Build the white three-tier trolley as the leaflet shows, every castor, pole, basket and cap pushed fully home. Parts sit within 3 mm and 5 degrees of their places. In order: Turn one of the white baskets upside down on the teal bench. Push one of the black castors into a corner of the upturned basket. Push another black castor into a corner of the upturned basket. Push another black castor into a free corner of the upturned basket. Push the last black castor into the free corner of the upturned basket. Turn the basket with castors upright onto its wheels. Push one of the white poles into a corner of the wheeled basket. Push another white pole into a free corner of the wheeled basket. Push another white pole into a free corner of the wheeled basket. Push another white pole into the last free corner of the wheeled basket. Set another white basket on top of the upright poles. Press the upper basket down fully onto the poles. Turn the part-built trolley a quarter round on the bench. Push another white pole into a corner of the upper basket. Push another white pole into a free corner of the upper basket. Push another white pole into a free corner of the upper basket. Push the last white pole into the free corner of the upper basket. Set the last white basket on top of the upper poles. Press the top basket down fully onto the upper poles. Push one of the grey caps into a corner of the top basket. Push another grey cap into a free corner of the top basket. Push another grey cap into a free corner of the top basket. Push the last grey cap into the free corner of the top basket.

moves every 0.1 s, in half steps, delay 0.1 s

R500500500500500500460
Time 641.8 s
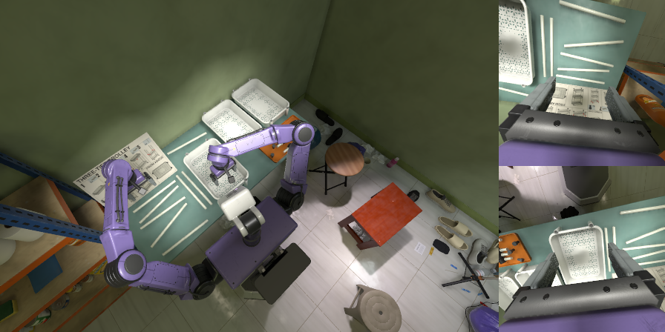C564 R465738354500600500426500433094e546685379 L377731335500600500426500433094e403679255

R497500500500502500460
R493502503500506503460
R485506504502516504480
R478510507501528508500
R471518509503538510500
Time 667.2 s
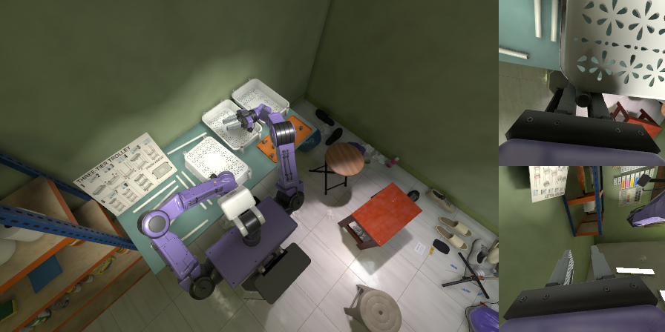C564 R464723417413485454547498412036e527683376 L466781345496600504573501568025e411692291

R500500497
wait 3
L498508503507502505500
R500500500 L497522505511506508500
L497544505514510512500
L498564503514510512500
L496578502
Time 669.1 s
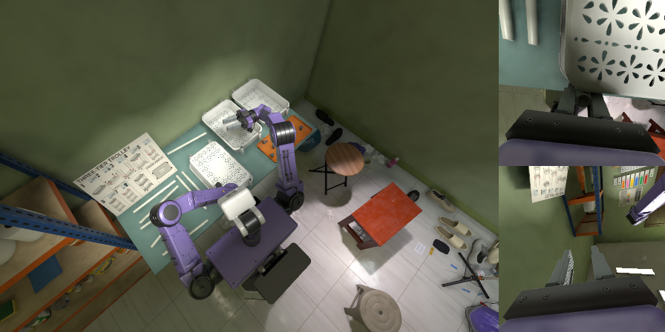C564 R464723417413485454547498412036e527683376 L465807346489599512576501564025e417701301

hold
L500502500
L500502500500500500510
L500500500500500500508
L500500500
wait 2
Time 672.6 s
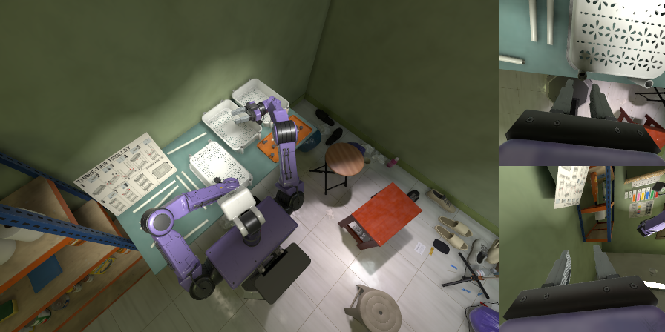C564 R475726432407499464536502407044e530685379 L467786344489599512577501564033e415691292

R590570588534526465500e498526523
R595574587537520465500
R599578585540514464500
R606582579538508463500
R606582575539502462500
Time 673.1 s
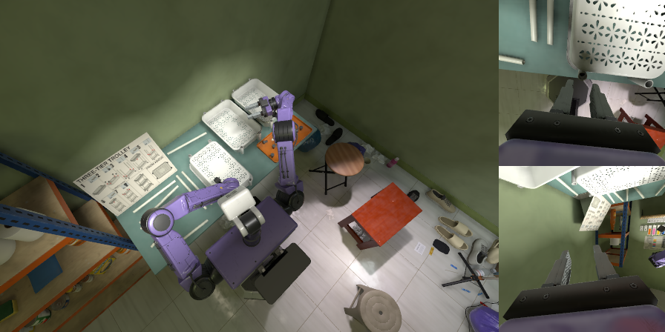C564 R491739448405526481524516404044e531690383 L467786344489599512577501564033e415691292

R609584567536496459500
R607584561533490457500
R607582553529486455500
R604580547525482454500e511570537
R600578539521480453500e501578537
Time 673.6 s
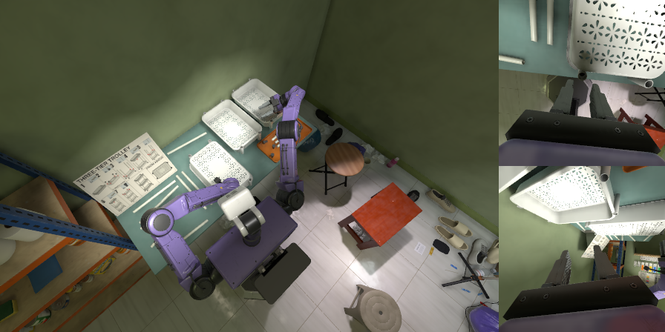C564 R511755461416553487533530411044e536700391 L467786344489599512577501564033e415691292

R597578532517478451500e493582534
R590578525515476452500e494584530
R587576519513476450500e493580527
R583578514510476451500e495578521
R579578509507478449500e490572517
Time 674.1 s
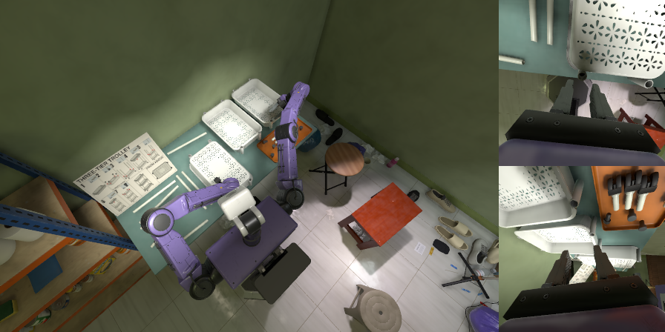C564 R529769467438577485554527420044e537715397 L467786344489599512577501564033e415691292

R573580505506480450500e482564512
R566582500504480449500
R554584496503482453500
R542582493503484458500
R527570492502490470500
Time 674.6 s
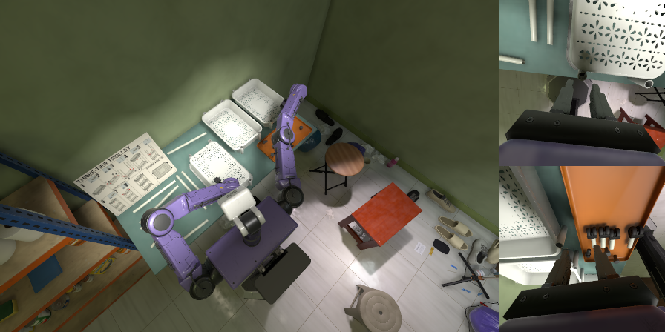C564 R543784468468593481570510429044e534727399 L467786344489599512577501564033e415691292

R516554494502494480500
R508534496
hold
hold
hold
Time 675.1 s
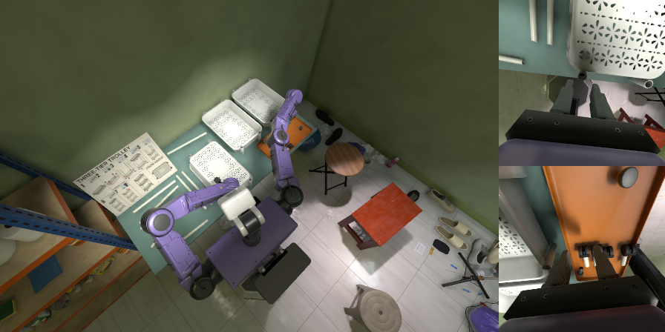C564 R547794468482596481574501433044e528731399 L467786344489599512577501564033e415691292

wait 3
R500496500 L500496500
R500488500e500488500 L500488500e499490502
R500474500e500474500 L500474500e499474502
R501456498e500456500 L500456500e499458502
R501440498e500444500 L501442498e498444499
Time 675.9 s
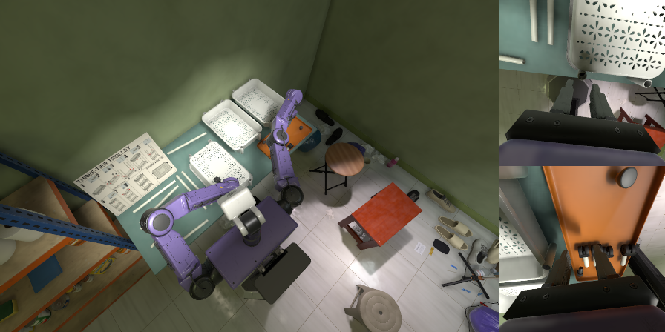C564 R547793468482597481574500433044e528730399 L467784344489599512577501564033e415690292

R501426498e500434500 L500428497e499436494
R498428499e500434500 L500428497e499434494
R498432499e500436500 L498432499e500436497
R498438499e500438500 L500438500e500438500
R500440500e500440500 L500438500e500438500
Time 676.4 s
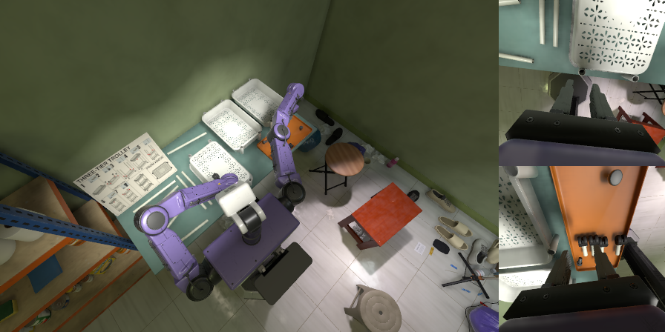C564 R547781467482597481574500433044e528719399 L467772344489599512577501564033e415679292

R500440500e500440500 L500440500e502440501
R500440500e500440500 L500440500e500440500
R500440500e500442500 L500442500e500440500
R500440500e500440500 L500440500e500440500
R500440500e500440500 L500440500e500440500
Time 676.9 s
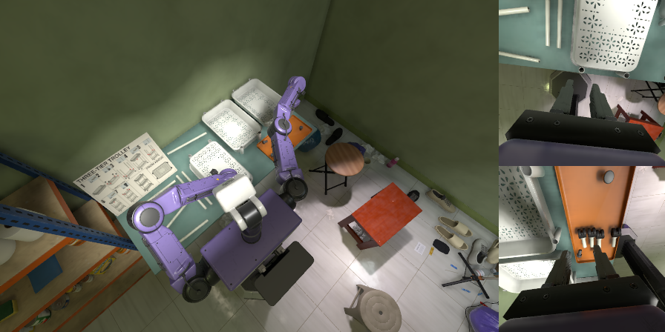C564 R547770467482597481574500433044e528707399 L467761344489599512577501564033e415667292

R500440500e500440500 L500438500e500440500
R501440498e500440500 L501440498e500440500
R500446497e500444500 L501446498e500444503
R500458497e500452500 L501460498e501452506
L500476500e501468506
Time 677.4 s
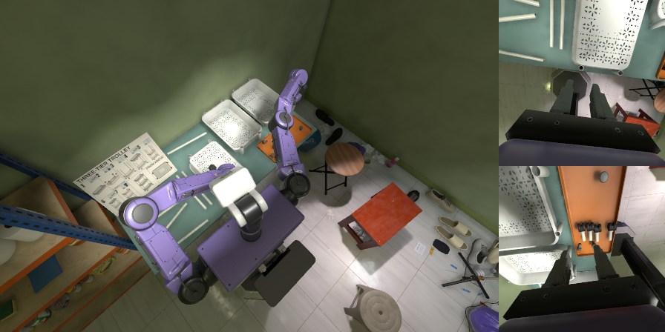C564 R547759467482597481574500433044e528696399 L467750344489599512576501564033e415656292

R500488500
hold
hold
hold
hold
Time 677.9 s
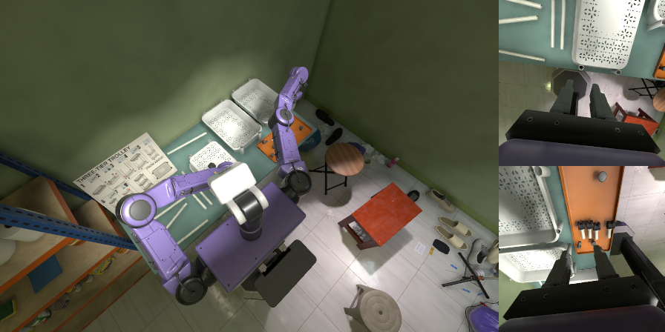C564 R547756467482597481574500433044e528692399 L467747344489599512577501564033e415652292

B500500504
B500500515
B500500532
R494498501 L497500498 B500500550
R491498499 B500500563
R491498499 B500500572
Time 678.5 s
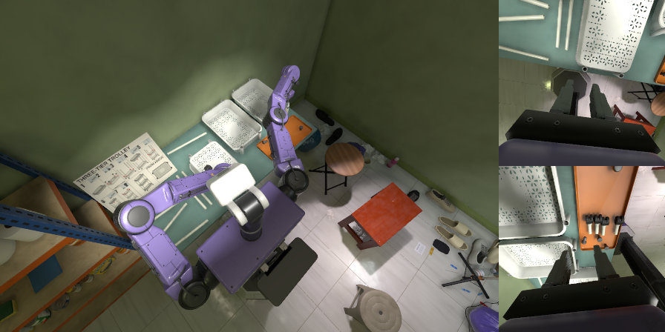C564 R533756470483597480579501438044e519692401 L463747341488599511572501570033e414652286

R494498498 B500500576
L500498497 B500500576
B500500570
B500500560
B500500547
